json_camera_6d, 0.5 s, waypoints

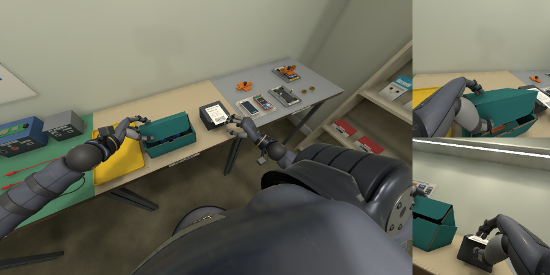R 99 -48 618, -76 -10 64, -23 -88 -42, 24, tips 15 28 124, 24 66 125, 6 67 125, -10 40 66, -21 39 59. L -230 -31 548, 64 5 76, 40 83 -39, 63, tips 17 -7 125, 24 -84 126, 8 -87 126, -10 -41 65, -21 -39 59. Base. Camera 569, 0 -56 -83
{"right": {"position": [0.099, -0.048, 0.618], "rotation": [-0.602, 0.469, -0.646, -0.232, -0.877, -0.420], "gripper": 0.024, "thumb": [0.015, 0.028, 0.124], "index": [0.024, 0.066, 0.125], "middle": [0.006, 0.067, 0.125], "ring": [-0.010, 0.040, 0.066], "little": [-0.021, 0.039, 0.059]}, "left": {"position": [-0.230, -0.031, 0.548], "rotation": [0.651, -0.562, -0.511, 0.404, 0.826, -0.393], "gripper": 0.063, "thumb": [0.017, -0.007, 0.125], "index": [0.024, -0.084, 0.126], "middle": [0.008, -0.087, 0.126], "ring": [-0.010, -0.041, 0.065], "little": [-0.021, -0.039, 0.059]}, "base": [0.000, 0.000, 0.000]}

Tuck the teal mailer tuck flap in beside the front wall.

{"right": {"position": [0.099, -0.049, 0.619], "rotation": [-0.603, 0.468, -0.646, -0.232, -0.877, -0.420], "gripper": 0.026, "thumb": [0.015, 0.026, 0.124], "index": [0.024, 0.067, 0.125], "middle": [0.006, 0.068, 0.125], "ring": [-0.010, 0.040, 0.067], "little": [-0.021, 0.039, 0.060]}, "left": {"position": [-0.227, -0.014, 0.560], "rotation": [0.688, -0.491, -0.534, 0.399, 0.871, -0.286], "gripper": 0.049, "thumb": [0.015, -0.014, 0.125], "index": [0.024, -0.083, 0.126], "middle": [0.006, -0.082, 0.126], "ring": [-0.010, -0.041, 0.064], "little": [-0.021, -0.039, 0.058]}, "base": [0.000, 0.000, 0.000]}
